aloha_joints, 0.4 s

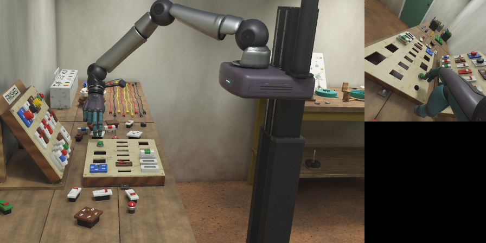R joints 33 81 17 56 23 65 -129, 586 -117 79, 0 9 -100, 5 99 9, 72, tips 15 3 124, 24 90 126, 7 91 125, -10 40 66, -21 39 60. Torso joints 849. Base. Camera 549 1355 559, -18 -94 -28, -98 17 6
[0.581, 1.409, 0.295, 0.982, 0.405, 1.129, -2.250, 0.75, 0.015, 0.003, 0.124, 0.024, 0.090, 0.126, 0.007, 0.091, 0.125, -0.010, 0.040, 0.066, -0.021, 0.039, 0.060, 0.849, 0.000, 0.000, 0.000]

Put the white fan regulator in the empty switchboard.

[0.643, 1.515, 0.238, 0.720, 0.354, 1.261, -2.231, 0.76, 0.015, 0.003, 0.125, 0.024, 0.090, 0.126, 0.007, 0.091, 0.125, -0.010, 0.040, 0.066, -0.021, 0.040, 0.060, 0.849, 0.000, 0.000, 0.000]
